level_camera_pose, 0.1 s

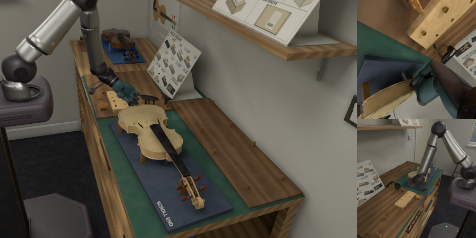R -147 690 1231, 63 24 -74, 44 67 60, 0, tips 21 44 80, 18 48 125, 6 43 74, -10 40 66, -22 39 60. Base. Camera 775, 4 52 86, 100 -8 0
R463673558563524426544567560000t500500500i500500500m500500500r500500500l500500500 B500500500

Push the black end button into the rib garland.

R464673556563523426545567559000t501500501i501491496
